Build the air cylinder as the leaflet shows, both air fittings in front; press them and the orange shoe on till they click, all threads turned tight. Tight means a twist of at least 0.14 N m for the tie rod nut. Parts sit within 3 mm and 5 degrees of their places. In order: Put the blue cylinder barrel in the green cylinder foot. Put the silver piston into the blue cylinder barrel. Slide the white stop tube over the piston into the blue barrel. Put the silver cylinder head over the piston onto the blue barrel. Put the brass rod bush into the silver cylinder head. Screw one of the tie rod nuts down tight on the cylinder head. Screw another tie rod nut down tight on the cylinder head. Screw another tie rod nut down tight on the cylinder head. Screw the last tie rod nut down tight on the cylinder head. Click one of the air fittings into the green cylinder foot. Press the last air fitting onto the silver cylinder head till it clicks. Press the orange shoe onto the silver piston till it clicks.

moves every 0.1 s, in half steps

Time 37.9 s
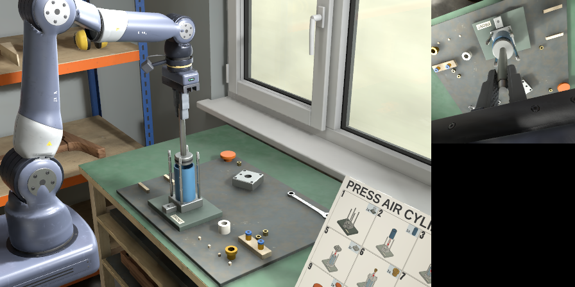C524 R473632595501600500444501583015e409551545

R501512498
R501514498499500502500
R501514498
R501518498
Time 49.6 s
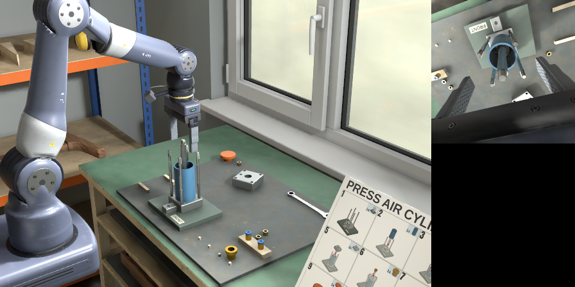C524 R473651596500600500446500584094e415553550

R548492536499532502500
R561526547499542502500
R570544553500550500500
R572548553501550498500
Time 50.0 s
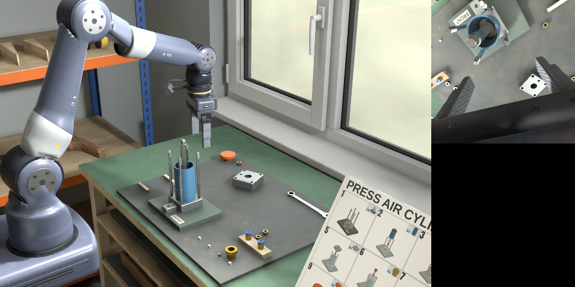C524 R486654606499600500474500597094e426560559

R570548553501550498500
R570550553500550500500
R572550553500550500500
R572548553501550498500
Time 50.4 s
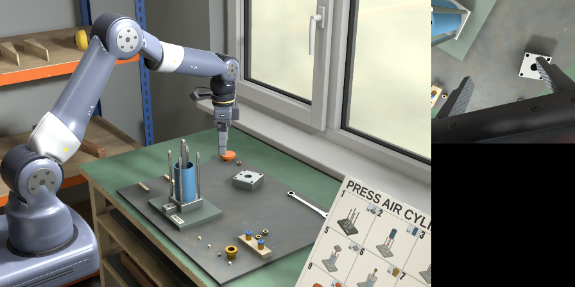C524 R502665617499600499512501599094e441573570

R569550550501550498500
R565556549501552498500
R555566541501542498500
R540578530503526499500
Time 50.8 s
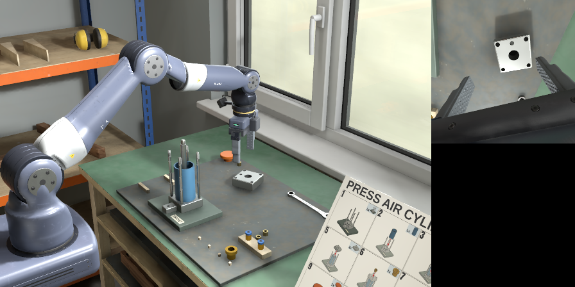C524 R516677628500600499546501589094e453592579

R521576517503512499500
R509562505
R500538500
R499516497
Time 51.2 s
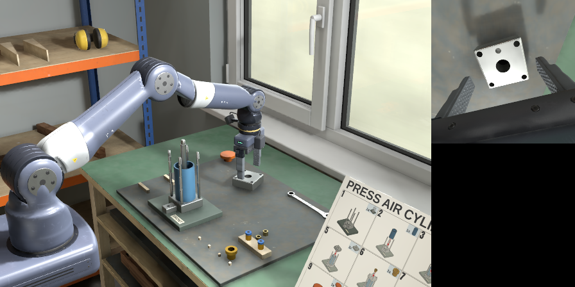C524 R519691631500600500551500586094e457602582

R499500497500500500500
hold
hold
R498512499
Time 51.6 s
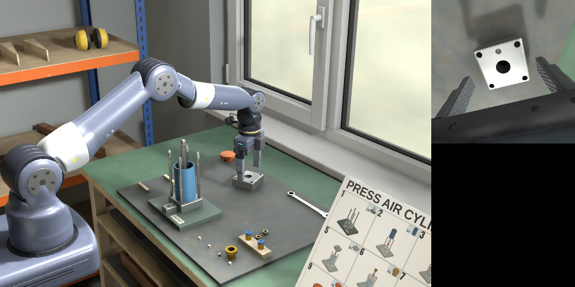C524 R519692631500600500551500586094e457602582

R497528501500502500500
R496534500500504500500
R497530501
R498516499
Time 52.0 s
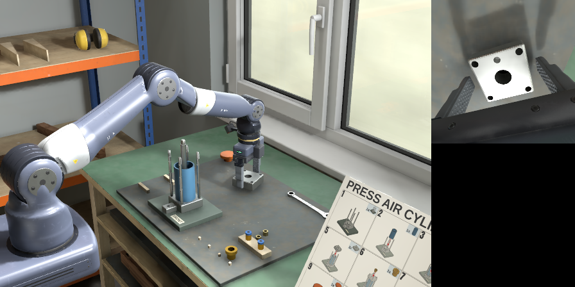C524 R519699631500600500553500585094e458605584

R498504499
hold
hold
R499498497500500500460
R499498497500500500460
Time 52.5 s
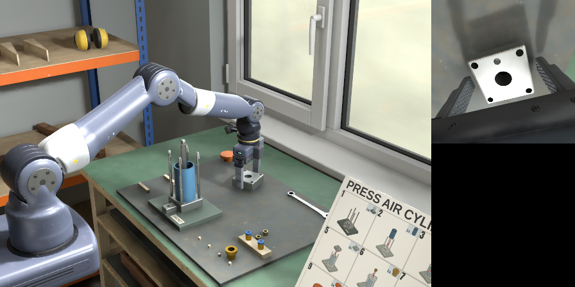C524 R519699631500600500553500585088e458606584

R499498497500500500460
R500498500500500500460
R500498500500500500460
R500500500500500500490
R499496497500500500490
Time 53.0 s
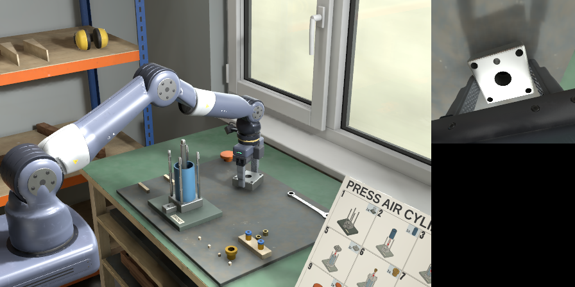C524 R519699631500600500553501585071e458606584

R499478497501500498490
R500454500501496498500
R500422500500492500500
R499400497500488500500
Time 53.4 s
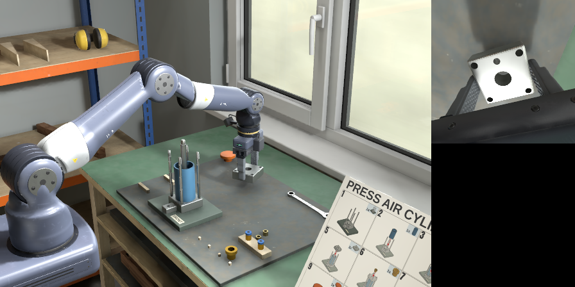C524 R519690631500600500550500586071e456601583

R492390493502486501500
R482394485502484501500
R468404473500474500500
R452414462498464499500
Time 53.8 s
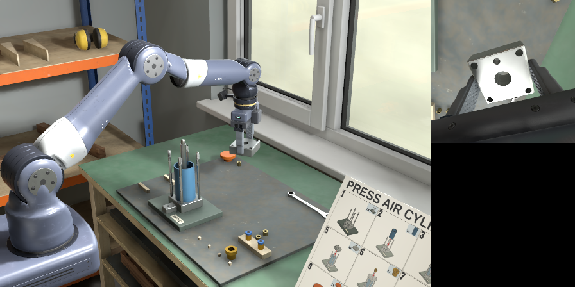C524 R515668628500600500537500593071e450587578

R439428453500460500500
R431436446499460502500
R428442442499460502500
R428446442500458500500
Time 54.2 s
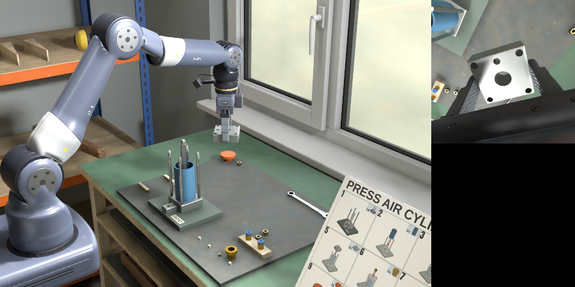C524 R500654617500600500507500600071e437569567

R428446442500454500500
R428444442497450501500
R428446442497450501500
R428448442500448500500
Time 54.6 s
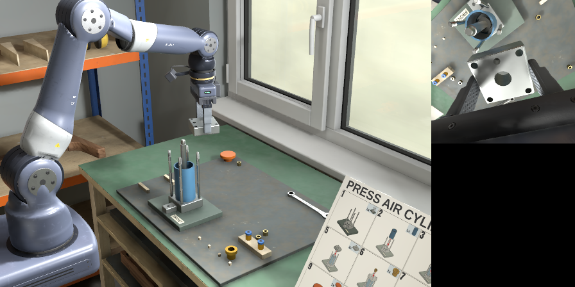C524 R485642605500600499471501596071e422557555

R435464447500452500500
R444486455500460500500
R467512474499476502500
R488530491
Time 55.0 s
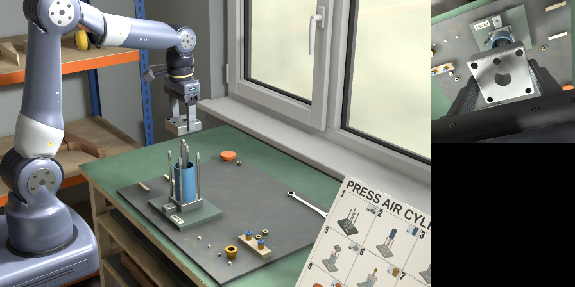C524 R473639595501600500444501583071e411552547

R499524497
R501506498
hold
hold
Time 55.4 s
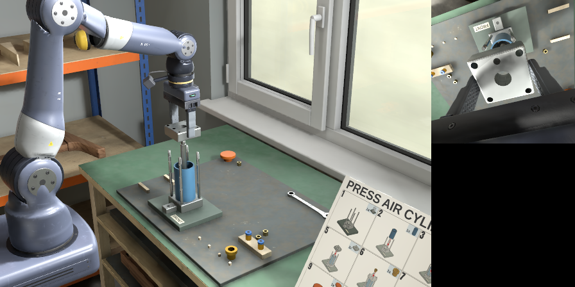C524 R473643595500600499444501583071e412552548

R501508498
R499520497
R499532497
R499540497
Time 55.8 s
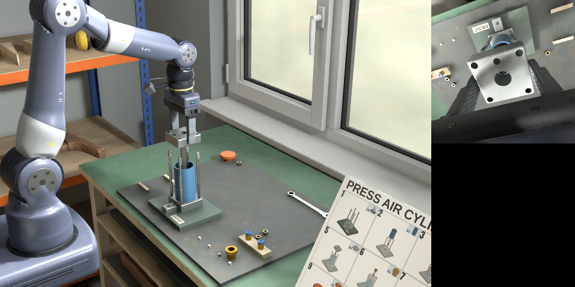C524 R473648595500600499444501583071e413553549

R501536498
R501528498
R500520500501500498500
R498514499
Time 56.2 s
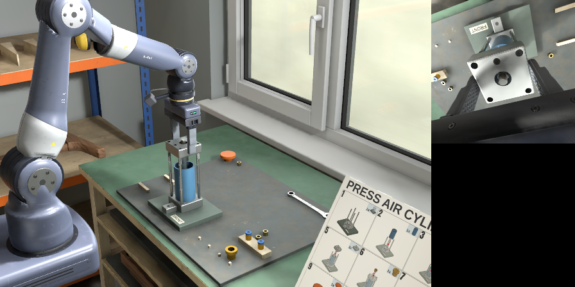C524 R473655595500600499444501583071e416554550

hold
hold
hold
R501514498
R501530498
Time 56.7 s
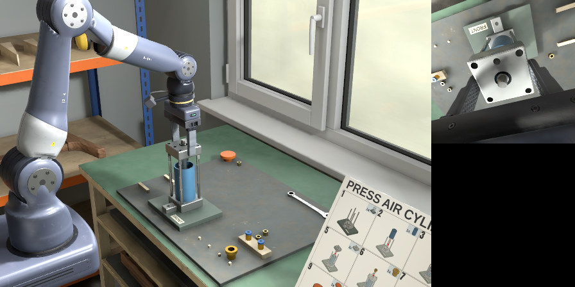C524 R473657595501600499444501583071e417554551

R501534498
R501530498
R501522498
R501516498
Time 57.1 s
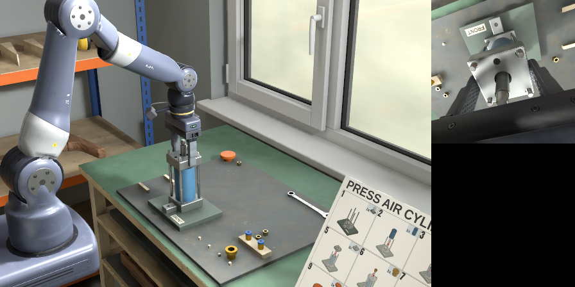C524 R473664595500600499444501583071e419556553

hold
hold
R499502497500500500510
hold
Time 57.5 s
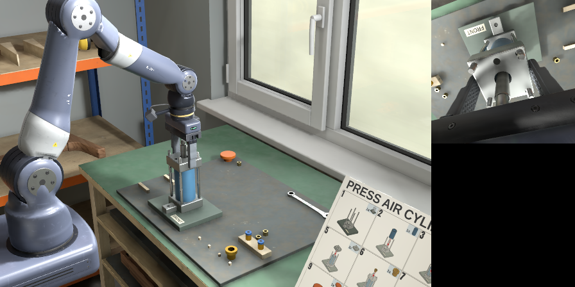C524 R473665595501600499444501583075e420556554

hold
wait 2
R500498500
R500494500
R501478498
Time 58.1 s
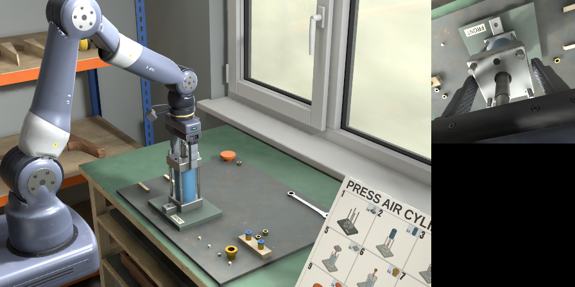C524 R473665595500600499444501583081e420556554

R499456497
R499428497
R501408496
R510410478
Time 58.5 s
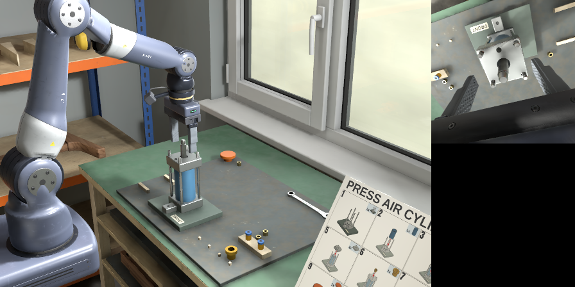C524 R473650595501600499444501583081e414553549

R521428457
R534474434
R542520420500498500500
R544544414
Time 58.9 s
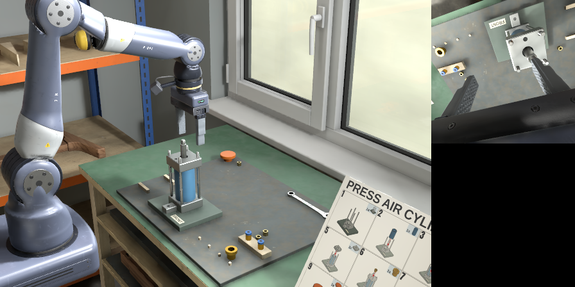C524 R480644582500600500444501583081e413552544

R543546416500498500500
R543548416
R543548416500498500500
R543548416
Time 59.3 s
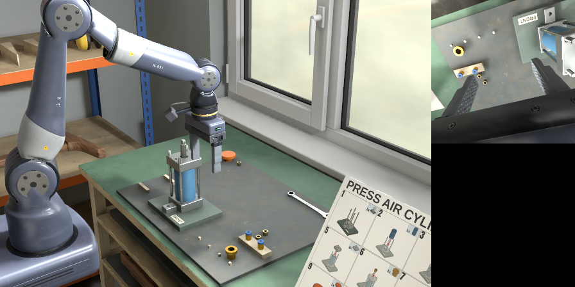C524 R489654563500600500442500582081e420553541

R543546416
R543550416499498497500
R539554421
R535566430500498500500
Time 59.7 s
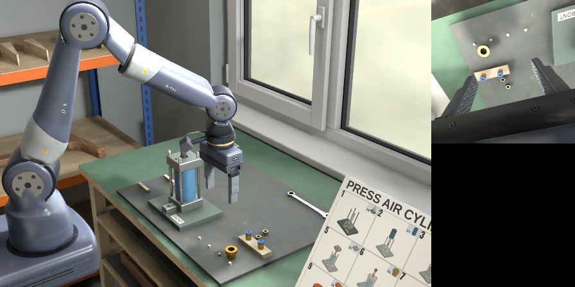C524 R499666545500600500441500581081e431557536

R529580442
R520590460
R511594476
R504576491
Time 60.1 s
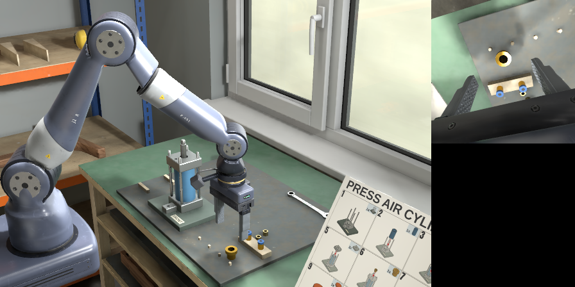C524 R504685536500600500441499581081e446566534

R499554497
R498528499
hold
hold
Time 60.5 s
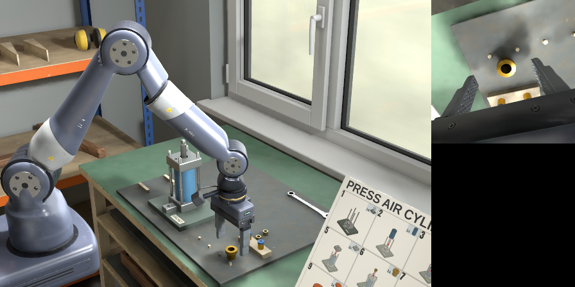C524 R504693536500600500441500581081e450569534

hold
hold
hold
R497498501
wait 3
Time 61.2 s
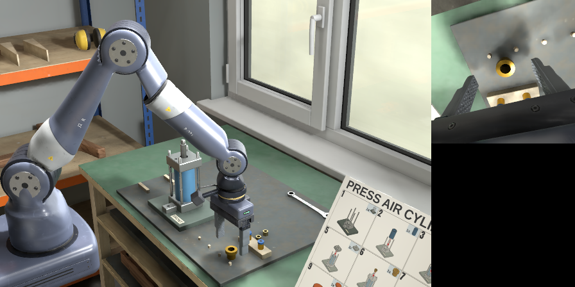C524 R503692536500600500441500581081e450569534

R499510502500500500471
R499520504
R499524504
R497522503
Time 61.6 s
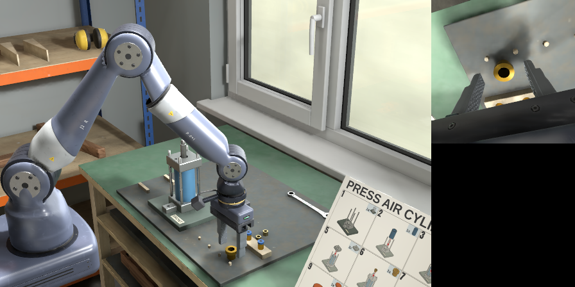C524 R503697537500600500441500581056e452571534

R497512503
hold
hold
hold
R499500497500500500460
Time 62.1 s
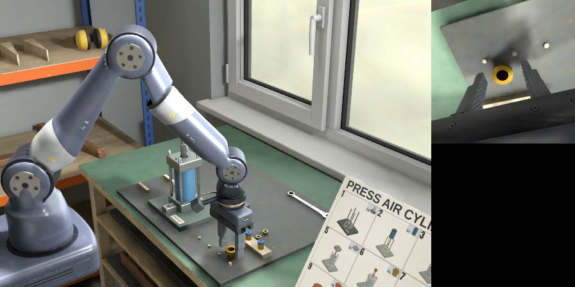C524 R503698537500600500441500581052e453572534

R499500497500500500460
R500500500500500500460
R500498500500500500460
R498498499500500500467
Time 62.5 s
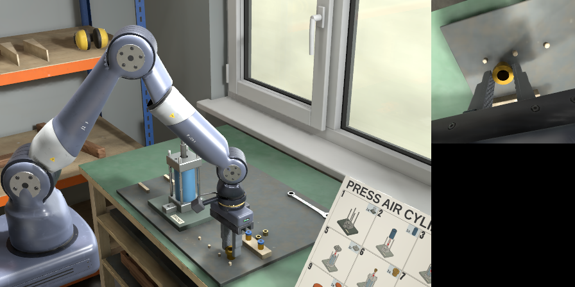C524 R503698537500600500441500581029e453572534

hold
R500486500
R499464502
R495438509
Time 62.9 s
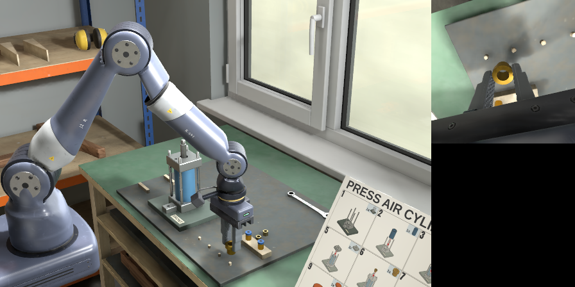C524 R503693537500600500441500581028e451570534

R488416521
R479408539
R466418560
R459430572500502500500
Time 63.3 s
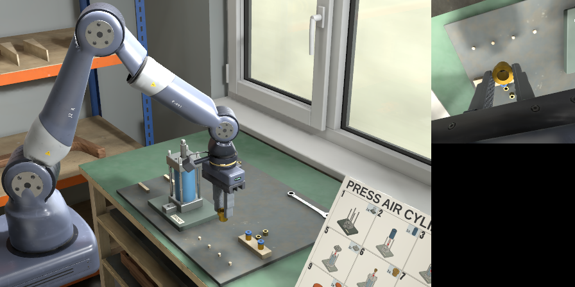C524 R498674547500600500441500581028e437561537

R457436578
R456438580
R456438580502502501500
R456438580
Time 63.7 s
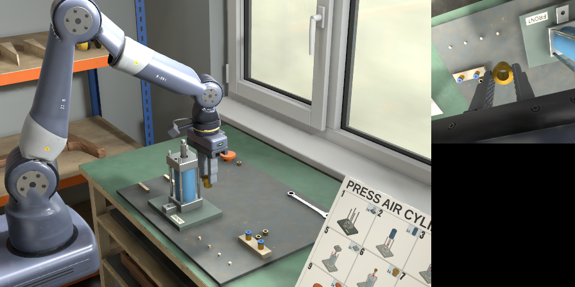C524 R488660565501600500442501582028e424555542

R458438580499502502500
R458438580
R458438580502502501500
R457440578
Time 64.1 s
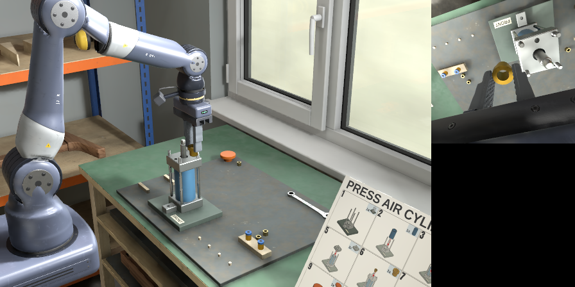C524 R479647583500600500444501583028e415552544

R457440578
R465458564
R478490541500502500500
R491510518
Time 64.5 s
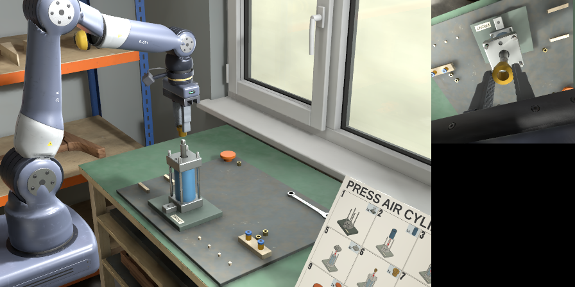C524 R473641595501600499444501583028e411552546

R498508506
hold
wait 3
R501500496
hold
